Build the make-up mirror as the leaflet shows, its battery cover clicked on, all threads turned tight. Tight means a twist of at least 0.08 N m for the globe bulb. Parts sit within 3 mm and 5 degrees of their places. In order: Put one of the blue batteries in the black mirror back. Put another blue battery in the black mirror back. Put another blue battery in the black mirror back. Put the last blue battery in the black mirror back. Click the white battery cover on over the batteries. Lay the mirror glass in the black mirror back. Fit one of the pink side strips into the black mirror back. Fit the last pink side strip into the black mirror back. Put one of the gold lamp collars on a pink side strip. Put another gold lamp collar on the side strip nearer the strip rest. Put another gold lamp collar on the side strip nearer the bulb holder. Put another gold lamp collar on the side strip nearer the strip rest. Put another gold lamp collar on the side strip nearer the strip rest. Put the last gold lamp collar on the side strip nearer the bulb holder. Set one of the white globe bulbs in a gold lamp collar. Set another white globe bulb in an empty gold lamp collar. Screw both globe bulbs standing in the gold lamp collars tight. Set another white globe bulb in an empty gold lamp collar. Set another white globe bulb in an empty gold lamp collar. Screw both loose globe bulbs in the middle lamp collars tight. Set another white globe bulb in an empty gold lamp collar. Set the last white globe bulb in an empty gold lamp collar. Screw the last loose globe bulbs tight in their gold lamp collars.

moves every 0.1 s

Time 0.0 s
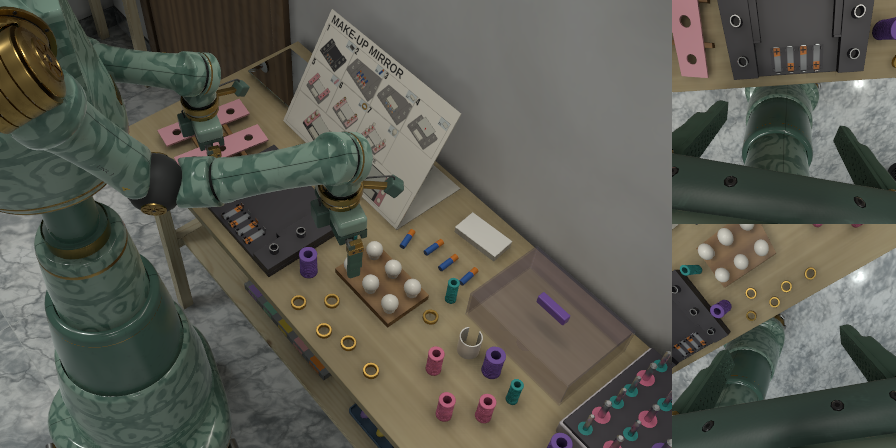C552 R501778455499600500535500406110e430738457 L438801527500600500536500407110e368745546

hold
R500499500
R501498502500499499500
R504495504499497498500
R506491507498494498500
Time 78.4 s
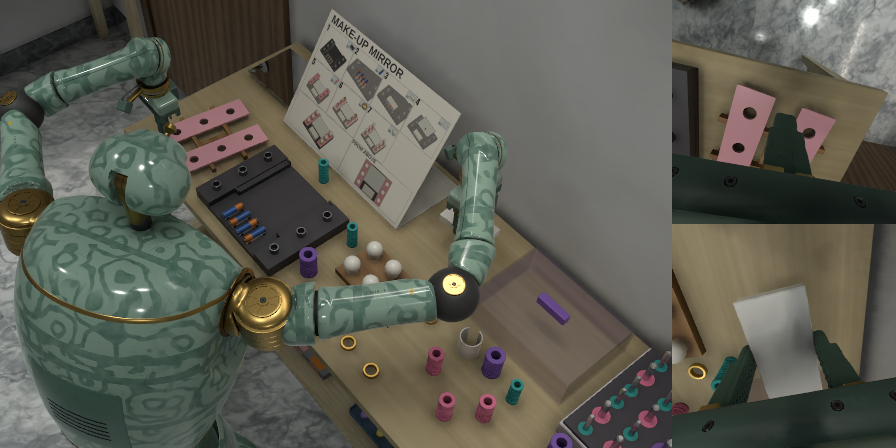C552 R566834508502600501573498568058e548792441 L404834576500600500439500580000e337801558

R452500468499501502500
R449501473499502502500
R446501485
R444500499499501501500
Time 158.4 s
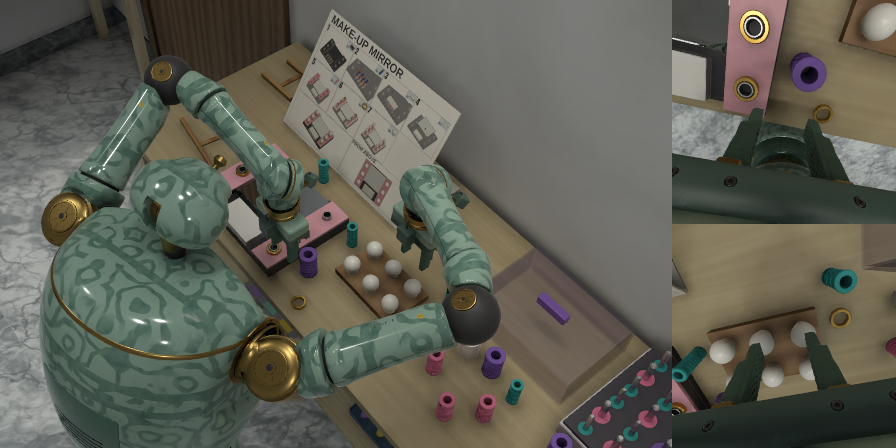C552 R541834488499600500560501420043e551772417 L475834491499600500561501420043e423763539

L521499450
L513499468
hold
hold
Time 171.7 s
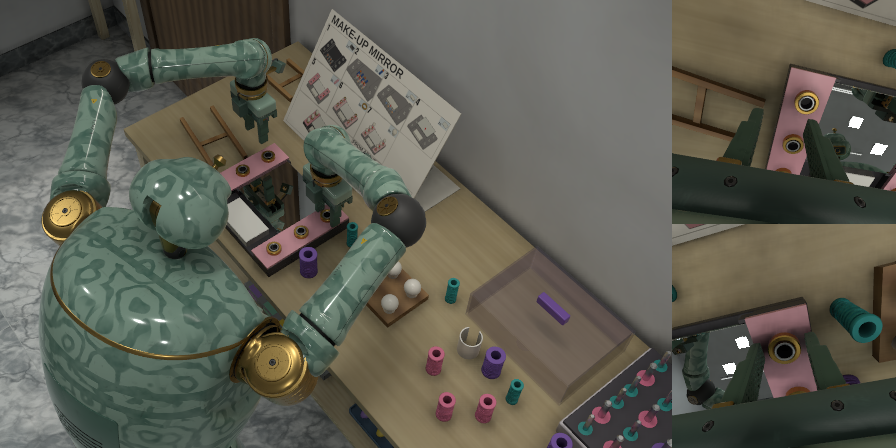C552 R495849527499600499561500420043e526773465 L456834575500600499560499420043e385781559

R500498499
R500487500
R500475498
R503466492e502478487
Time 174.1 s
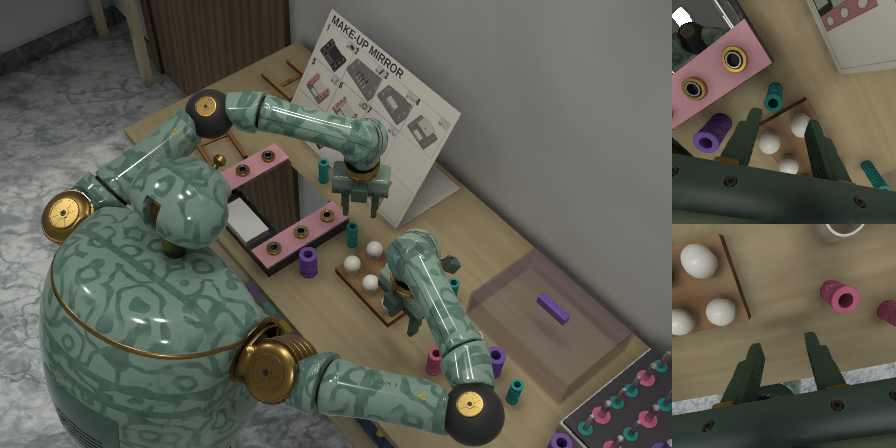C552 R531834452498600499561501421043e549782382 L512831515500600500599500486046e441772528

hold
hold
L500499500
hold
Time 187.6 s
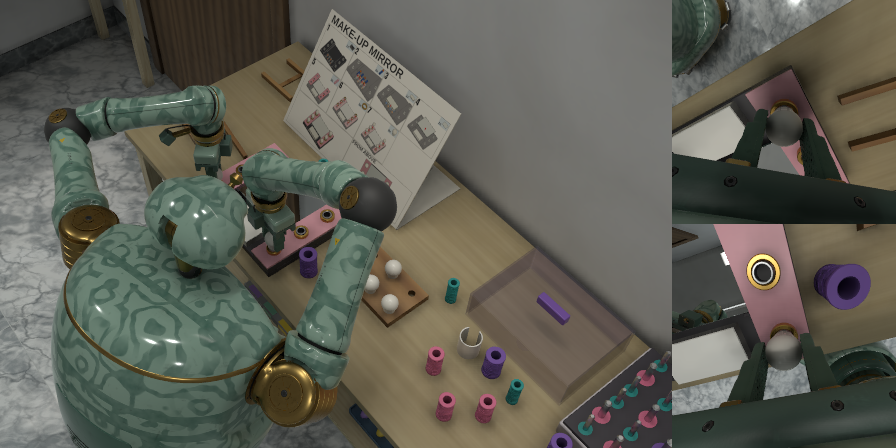C552 R467842506499600500556501417034e512755459 L434842549500600500507500600034e363803547

hold
R502500500500500499510 L499500500500500500510
hold
hold
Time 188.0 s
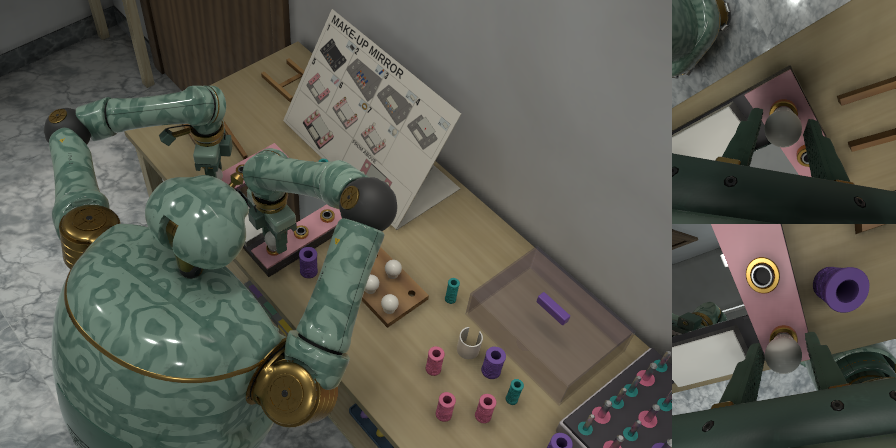C552 R468842506500600500556500417044e512755459 L434842549500600500508500600044e363803547

hold
R500500499500496500500 L500499499500495500500
R499500499499475500500 L500499499500475500500
R499500499499452500500 L500500499500453500500
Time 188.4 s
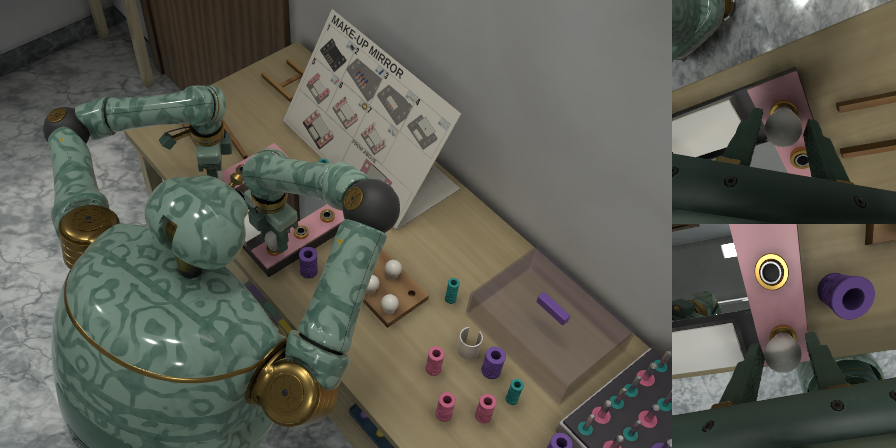C552 R467842506500600500573500432044e513756459 L434842549500600500485500599044e363802547

R500499499500440500500 L500500499500440500500
R500499499500438500500 L500499500500437500500
R499500499500438500500 L500499500500437501500
R499500500500438500500 L499499500500438501500
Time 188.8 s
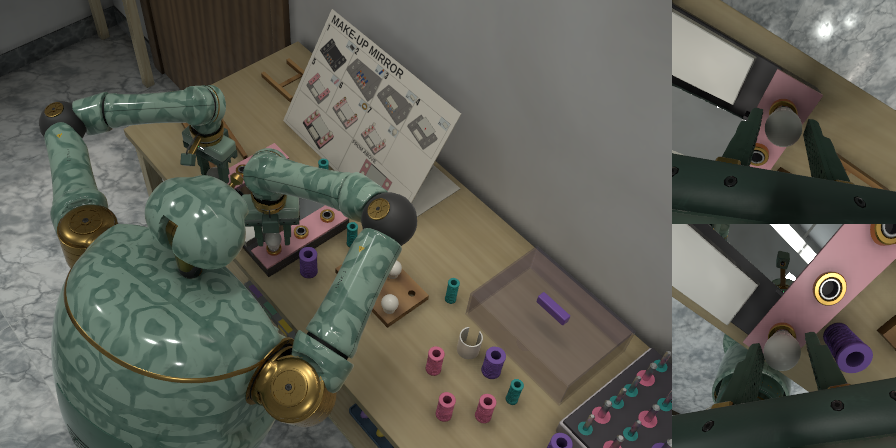C552 R467842506500600500599500514044e521767461 L434842549500600500413500550044e362798547

R499500500499438500500 L499499499500438501500
R500500500499437500500 L500499499500438500500
R500500499500438500500 L500500499500438500500
R500500500500438500500 L500500500500437500500
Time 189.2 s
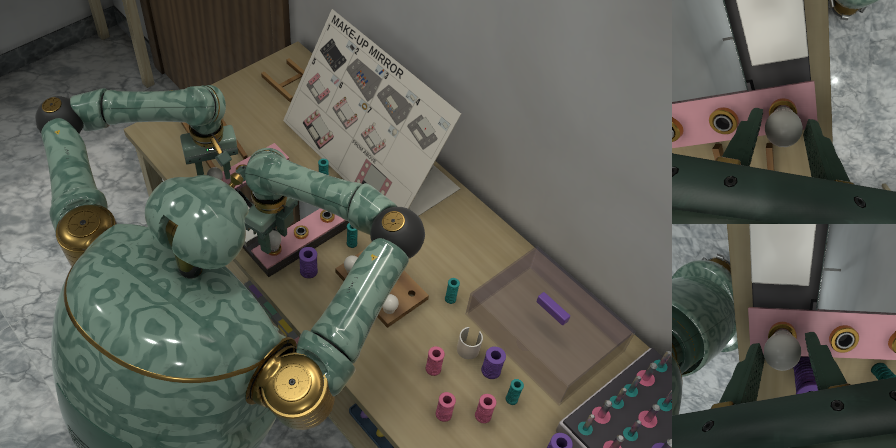C552 R468842506500600500559500580044e525779463 L434842549501600500403500474044e361794547

R499499499500438500500 L500499499500438501500
R499499500500437500500 L500499499500438501500
R500500499500437500500 L500499499500437501500
R499500499500437500500 L500499500500437500500e500489499
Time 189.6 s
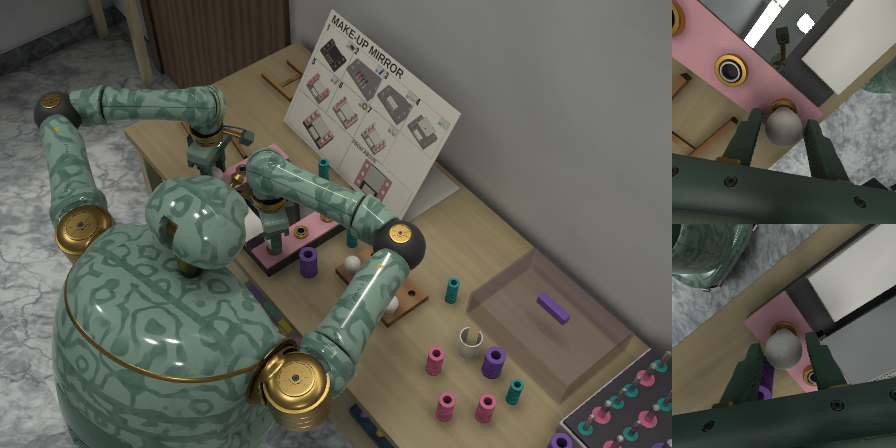C552 R468842506500600500475500597044e527790464 L434842549500600500459500409044e361791546

R499500499500437500500 L499499500500437500500
R499499500500438500500e497528502 L499499500500438500500
R499499500500438500500 L500499499500437500500
R499500499500438500500 L500500499500437501500
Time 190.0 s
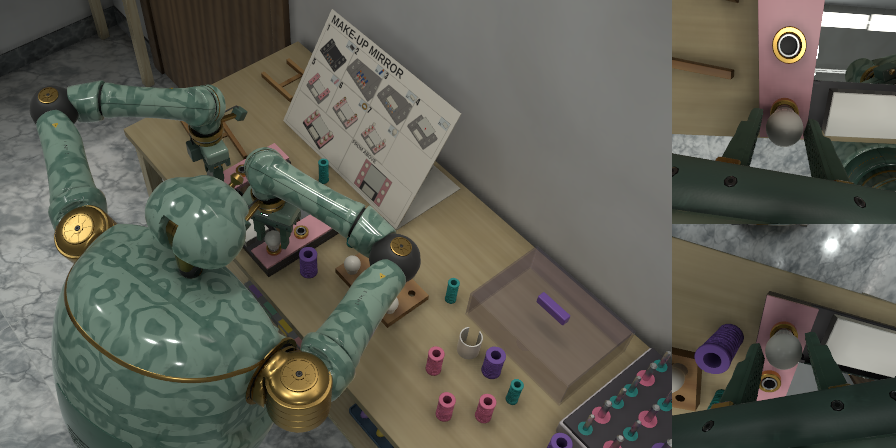C552 R467842506500600500405500531044e526801465 L434842549501600500556500417044e361786546

R500500499500438500500e493526501 L500500499499438501500
R500500500500437500500e495519501 L500499500499437500500
R500500500501438500500e497508501 L500499499500438500500
R500500499500438500500e500501500 L500500499500438500500
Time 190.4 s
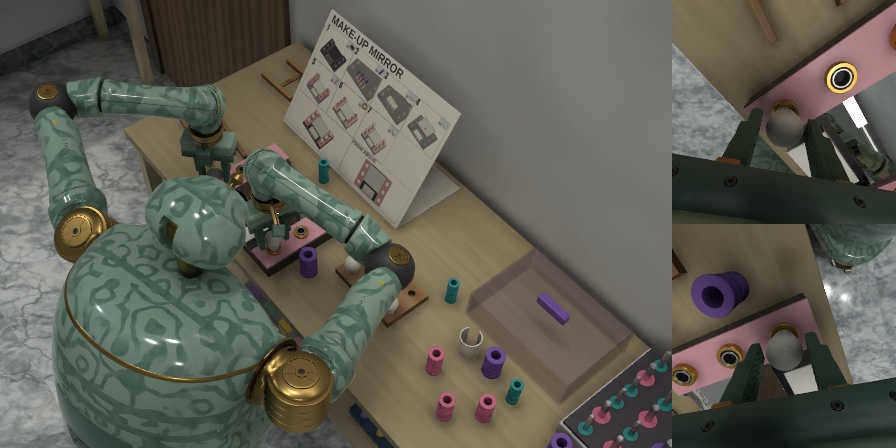C552 R468842506500600500417500445044e524808466 L434842549500600500600500491044e361783545

R500499499500438500500e500500500 L500499499500438501500
R499499499500441500500e500499500 L499499499500441501500
R499499500500462500500 L500499500500462500500
R500499500500485500487 L500499500500485500487
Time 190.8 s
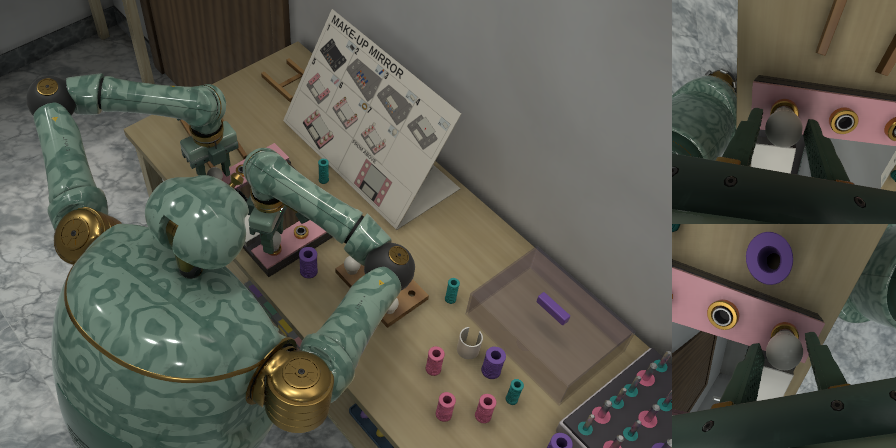C552 R467842506500600500469500405043e524808466 L434842549500600500584500555042e361779544

hold
hold
hold
R501500500500504500500 L500500499500504500500
R501500500500525500500 L500500499500525500500
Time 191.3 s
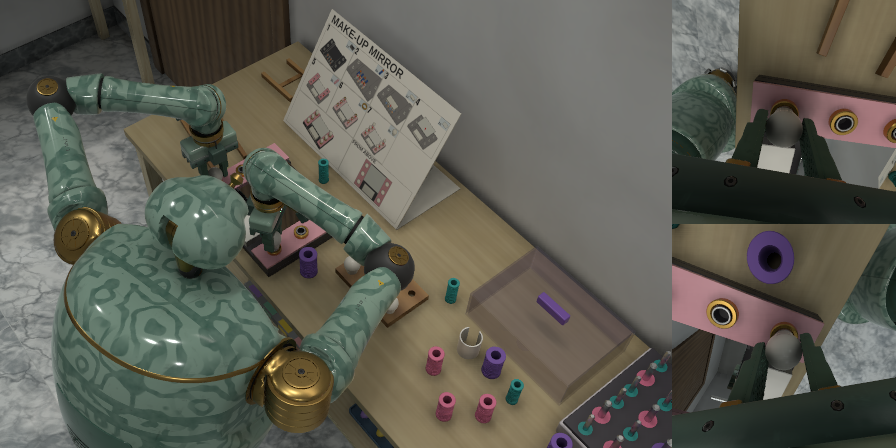C552 R467842506499600500468499405034e524808466 L434842549500600500584500554034e361779545

R501500500500548499500 L500500499500548500500
R501500500500561499500 L500500499500560499500
R501500499500563499500 L500500499500562499500
R501501499501564499500 L499500499500563499500
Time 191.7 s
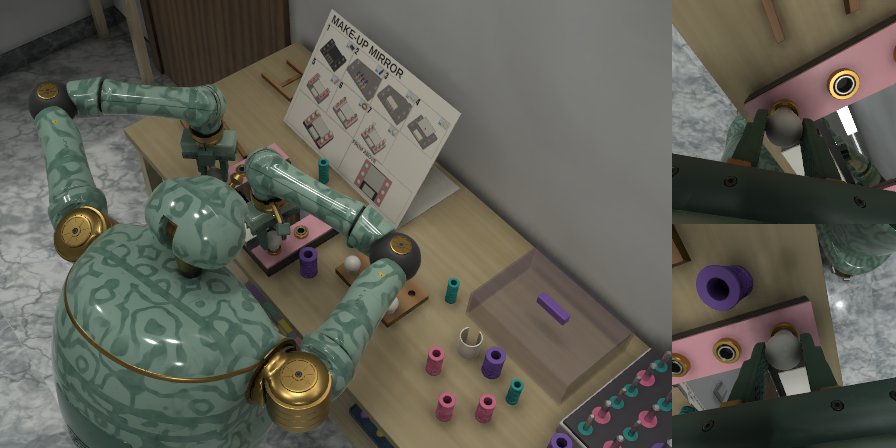C552 R467842506499600499417499444034e526798465 L434842549500600500600500492034e361783545

R501501499501563499500 L499500499500562500500
R501501499500564499500e501475498 L499500499500563500500e500507501
R501501499500563499500 L499500499500563500500
R501501499500564499500 L499500499500563499500
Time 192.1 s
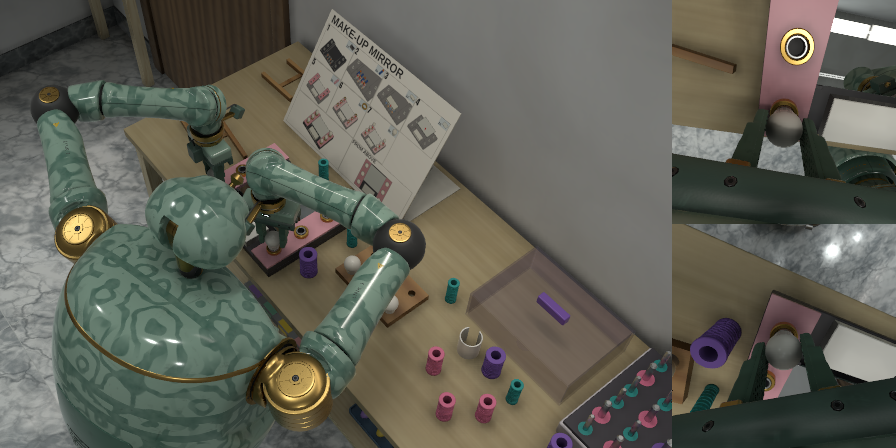C552 R467842506499600500408499540034e527788464 L434842549500600500546500411034e361787546

R501501499500563499500 L499500500500562499500
R501501499500563500500 L499500500500562500500
R501501499500564500500 L499500500500563500500
R501501499499563499500 L499500500500562500500
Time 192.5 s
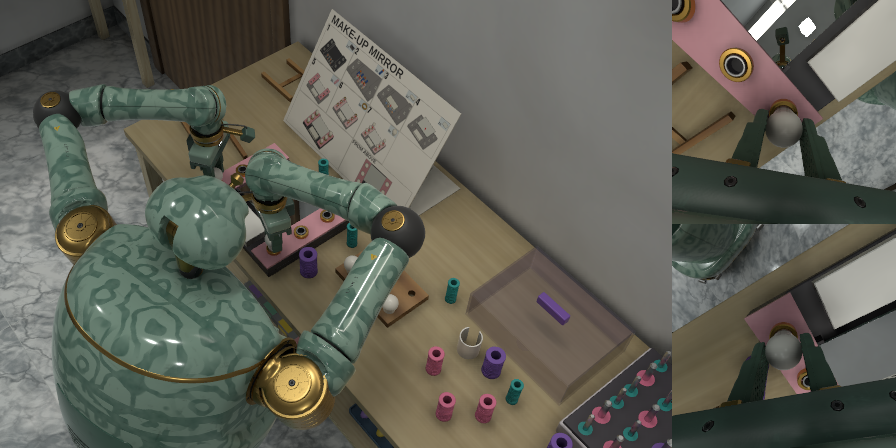C552 R467842506499600501463499593034e525777463 L434842549500600500470500404034e361791546

R501501499499564499500 L499500500500563500500
R501501499499564499500 L499500500500563500500
R501501499500564499500 L499500500500563499500e499506500
R501501499500563499500 L499500500500562499500
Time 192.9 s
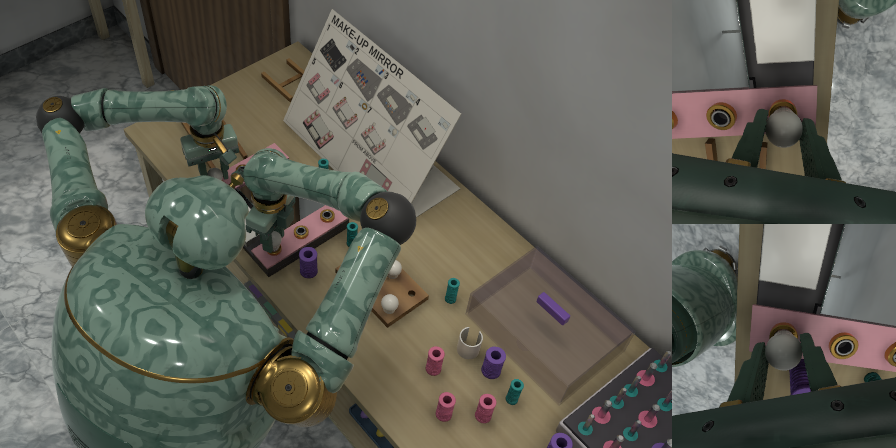C552 R467842506499600500559500581034e520765461 L434842549500600499403500474034e361794547

R501501500500563499500 L499500500501562499500
R502501500500563499500 L499500500501562499500
R502501500500564499500e485482496 L499500500500563499500
R502501500501563499500e495493498 L499500500500562500500
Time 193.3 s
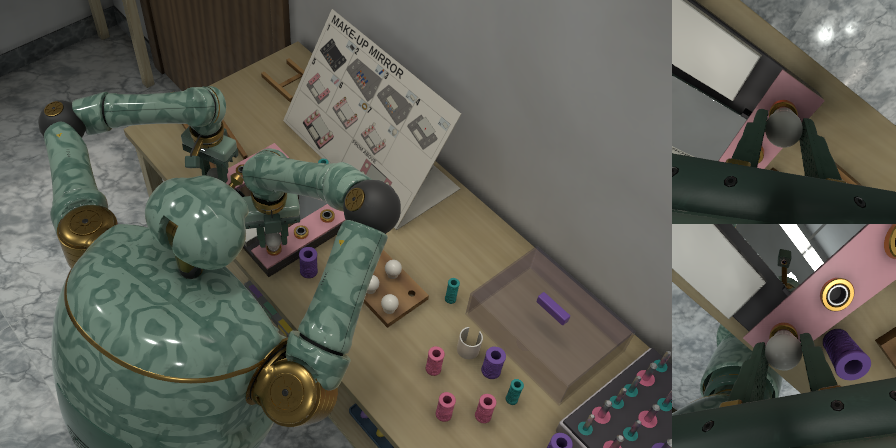C552 R467843506499600499600501504034e513756459 L434842549500600500420500559034e362798547

R502501500501563499500e496497500 L500500500500562500500
R502501500500563499500e500500500 L500500500500562499500
R502501500500560499500e500500500 L499500500500559499500
R502501500500539499500 L499500500500538500500
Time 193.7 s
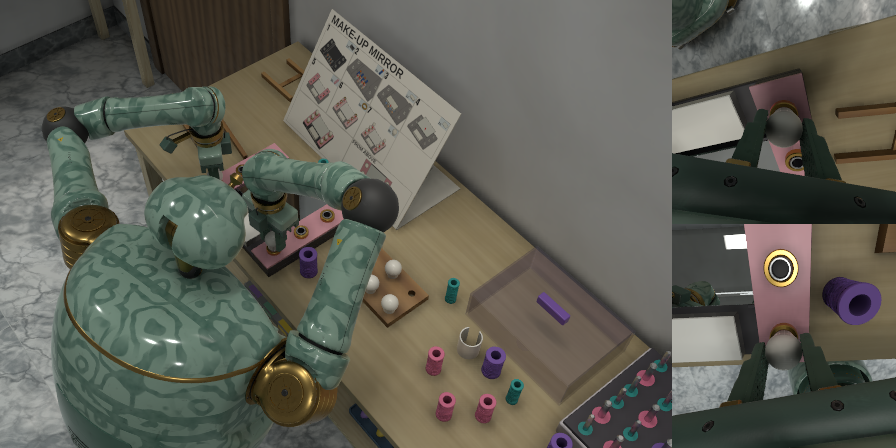C552 R467843506499600500567501426034e513756459 L434843549501600500493500600034e362802547

R502501500500516499500
L500499500500502500500
hold
hold
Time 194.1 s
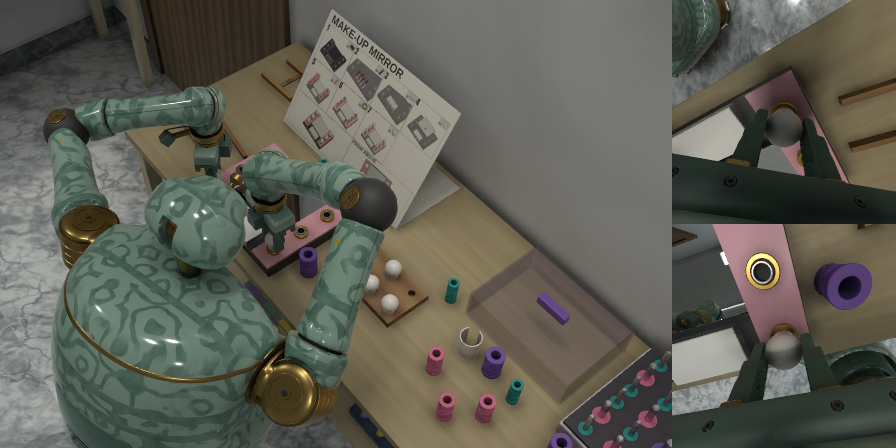C552 R467843506499600500556500417034e512755459 L434843549501600500507500600034e362803547

R502500500500500499510 L499499500500500500510
hold
L500500499
R500500499
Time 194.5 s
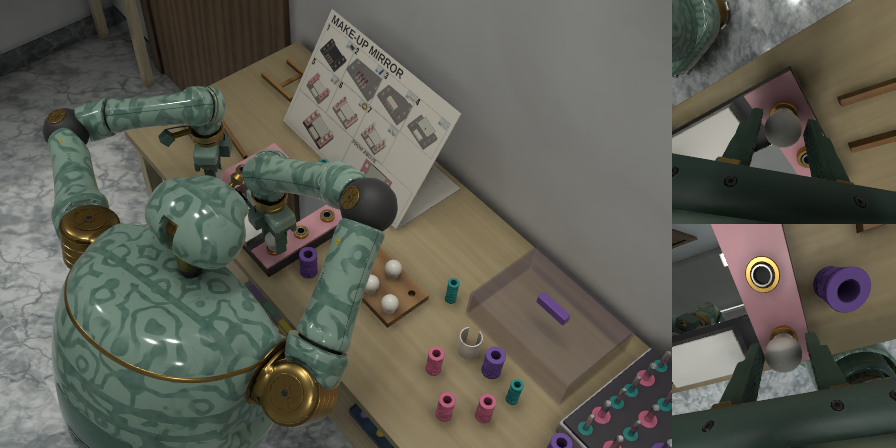C552 R467843506500600500556500417044e512755459 L434843549501600500507500600044e362803547

R500500499500496500500 L500500499500496500500
R500500499500475500500 L500499500500475501500
R499499499500453500500 L500499500500452501500
R499500499500440500500 L500499499500440500500
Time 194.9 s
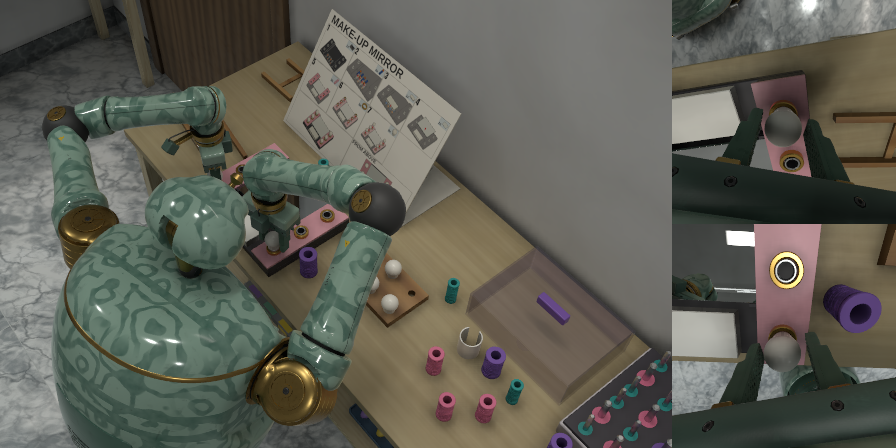C552 R467843506500600500587500450044e516759460 L434843549500600500463500593044e362801547

R500500500500437500500 L500500499500437500500
R500500500499438500500 L499500499500437500500
R500499500499438500500 L500499500500438501500
R499499499500438500500 L500499500500438501500
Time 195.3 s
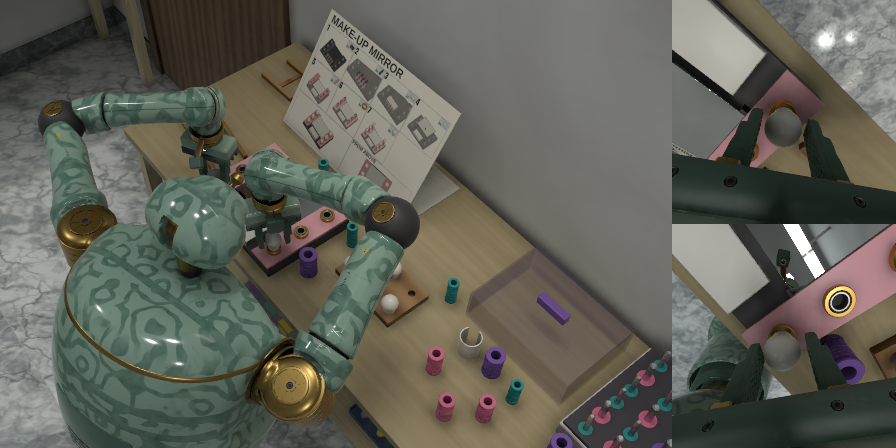C552 R468843506500600500593500537044e523771462 L434843549500600500404500530044e361797547

R499500499500437500500 L500499499500437501500
R499500500500438500500 L499499499500437500500
R499500500500438500500 L499499500500438500500
R500500500500438500500 L500499500500438500500
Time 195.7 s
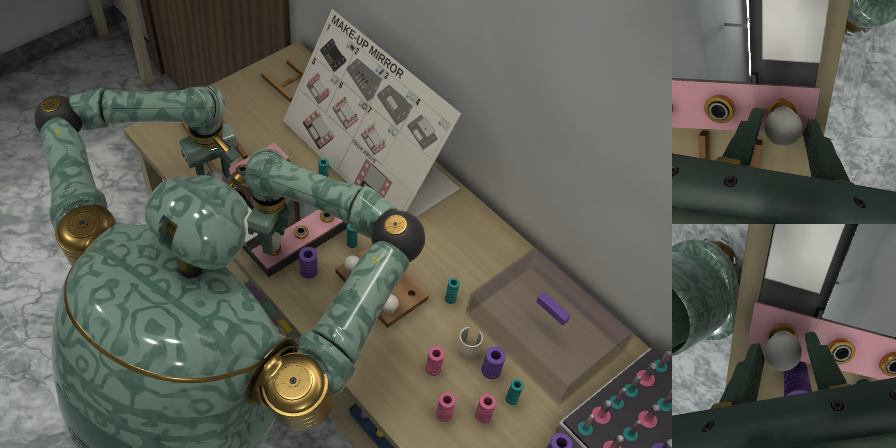C552 R467843506500600500541500591044e526782464 L434843549501600500411500454044e361794546

R500500499500437500500 L501499499500437501500
R499499499500437500500 L500500499500437501500
R499499499500438500500e499529503 L500500499500437501500e500488499
R499500500500438500500 L499499500500438500500
